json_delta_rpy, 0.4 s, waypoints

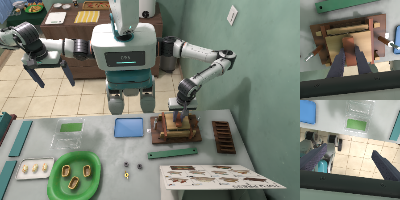R 280 -320 1111, 0 0 -100, 0 -100 0, 128. L 407 258 924, 0 0 -100, -2 -100 0, 27. Base. Camera 849 54 1712, -59 7 -80, 9 100 2

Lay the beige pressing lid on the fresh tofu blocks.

{"right": {"position": {"x": -0.3, "y": -0.1, "z": 0.0}}, "left": {"position": {"x": 2.0, "y": -1.1, "z": -8.5}, "rotation": {"roll": 0.0, "pitch": -0.1, "yaw": 0.1}, "grip": 0.00}, "base": {"forward": -0.3, "left": 0.0, "turn_left": 0.0}}
